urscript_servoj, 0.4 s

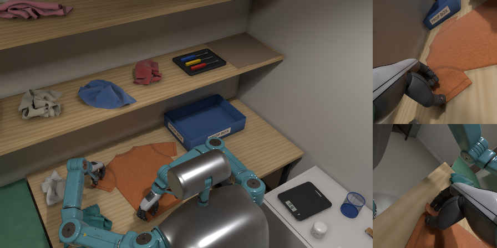R joints 99 12 -87 115 78 -58 11, 360 108 15, 0 0 -100, -5 100 0, 24, tips 15 27 124, 21 67 125, 4 66 125. L joints 86 42 -55 78 84 -74 -21, 648 226 44, -1 0 -100, -64 77 0, 36, tips 15 -21 124, 21 -72 125, 4 -72 125. Torso joints 169. Base. Camera -441 483 1311, 63 -43 -65, -54 -84 4
servoj([1.7263, 0.2025, -1.5204, 2.0001, 1.3640, -1.0071, 0.1989]) # right
rq_move(190) # right
set_thumb([0.015, 0.027, 0.124]) # right
set_index([0.021, 0.067, 0.125]) # right
set_middle([0.004, 0.066, 0.125]) # right
servoj([1.5011, 0.7251, -0.9540, 1.3648, 1.4646, -1.2855, -0.3643]) # left
rq_move(159) # left
set_thumb([0.015, -0.021, 0.124]) # left
set_index([0.021, -0.072, 0.125]) # left
set_middle([0.004, -0.072, 0.125]) # left
set_torso([0.169])
set_base([0.000, 0.000, 0.0000])

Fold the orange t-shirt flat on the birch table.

servoj([1.7214, 0.2041, -1.5248, 1.9994, 1.3602, -1.0045, 0.1968]) # right
rq_move(187) # right
set_thumb([0.015, 0.026, 0.124]) # right
set_middle([0.004, 0.067, 0.125]) # right
servoj([1.4666, 0.7171, -0.9577, 1.3490, 1.4490, -1.2485, -0.3859]) # left
rq_move(160) # left
set_middle([0.004, -0.073, 0.126]) # left
set_base([0.000, 0.000, -0.0001])
